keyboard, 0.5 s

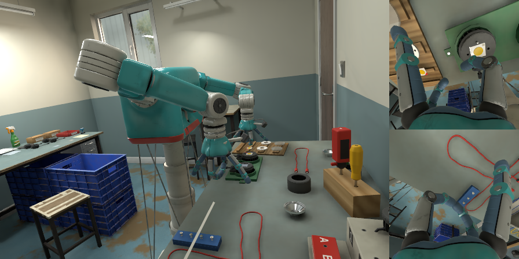R 33 302 646, -2 100 -1, -53 -1 -85, 0, tips 0 -6 111, 86 0 116, 0 5 110, -86 0 116. L 221 372 1146, -3 100 3, 8 4 -100, 35, tips 0 24 111, 93 0 111, 0 -24 111, -96 0 108. Base. Camera 453, -3 23 97, 99 13 0

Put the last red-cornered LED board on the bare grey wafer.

L> d13 f10 w75 q36 l3 x1
